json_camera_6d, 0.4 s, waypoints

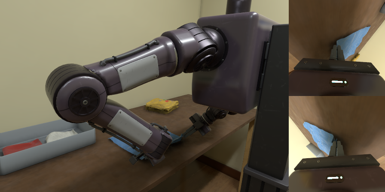R 217 205 990, -70 64 33, 52 77 -37, 2. L 9 251 790, -16 51 84, -52 -77 37, 2. Base. Camera 1271, 2 -97 -25
{"right": {"position": [0.217, 0.205, 0.990], "rotation": [0.484, 0.088, 0.870, 0.525, 0.767, -0.370], "gripper": 0.002}, "left": {"position": [0.009, 0.251, 0.790], "rotation": [-0.836, 0.380, -0.396, -0.524, -0.768, 0.368], "gripper": 0.002}, "base": [0.000, 0.000, 0.000]}

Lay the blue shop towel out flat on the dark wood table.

{"right": {"position": [0.242, 0.221, 0.969], "rotation": [0.480, 0.077, 0.874, 0.514, 0.783, -0.351], "gripper": 0.004}, "left": {"position": [0.033, 0.267, 0.768], "rotation": [-0.839, 0.374, -0.395, -0.514, -0.784, 0.349], "gripper": 0.000}, "base": [0.000, 0.000, 0.000]}
